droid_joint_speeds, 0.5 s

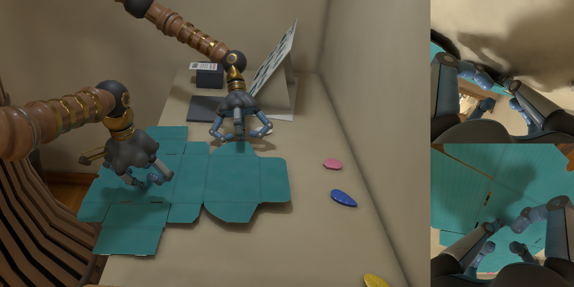R joints 72 63 -131 125 37 -65 4, 449 -193 26, 17 17 -97, 38 90 22, 15, tips 0 0 179, 34 0 132, 0 34 132, -34 0 133. L joints 38 50 -93 69 93 -49 -84, 732 13 18, 9 -69 -72, 21 72 -66, 15, tips 0 0 179, 34 0 132, 0 -34 132, -34 0 132. Torso joints 454. Base. Camera 601 -1043 689, 4 85 -53, 100 -2 3

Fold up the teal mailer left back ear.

[0.00, -0.03, -0.03, -0.06, -0.03, 0.04, -0.01, 0.92, 0.000, 0.000, 0.000, 0.000, 0.000, 0.000, 0.000, 0.000, 0.000, 0.000, 0.000, 0.000, 0.25, -0.05, -0.08, 0.37, -0.21, 0.17, 0.40, 0.93, 0.000, 0.000, 0.000, 0.000, 0.000, 0.000, 0.000, 0.000, 0.000, 0.000, 0.000, 0.000, -0.001, 0.000, 0.000, 0.000]
